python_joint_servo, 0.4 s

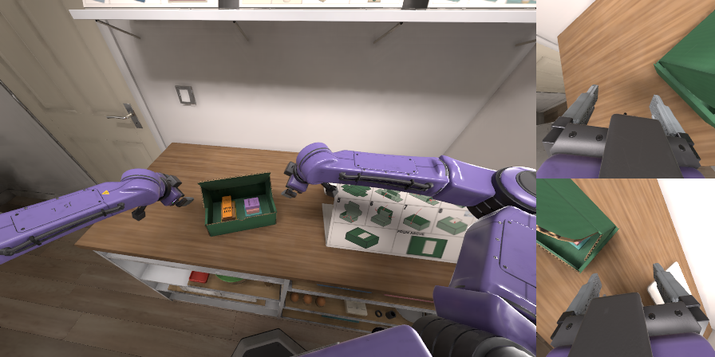R joints 113 58 75 124 -86 -86 40, 531 -185 187, 59 1 -81, 67 -57 48, 94. L joints 110 53 65 109 -100 -62 28, 614 202 136, 65 -9 -76, -65 -58 -49, 94. Torso joints 747. Base. Head -12 44. Camera 130 -17 607, 70 -15 -69, -21 -98 0
right.servo_j([1.967, 1.010, 1.316, 2.163, -1.498, -1.500, 0.692])
right.gripper.move(0.094)
left.servo_j([1.928, 0.931, 1.133, 1.909, -1.743, -1.075, 0.487])
left.gripper.move(0.094)
torso.move(0.747)
base.move(0.000, 0.000, 0.000)
head.move(-0.210, 0.767)

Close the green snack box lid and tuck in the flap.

right.servo_j([1.999, 0.898, 1.349, 2.012, -1.257, -1.576, 0.303])
left.servo_j([1.831, 0.850, 1.216, 1.611, -1.445, -0.916, -0.262])
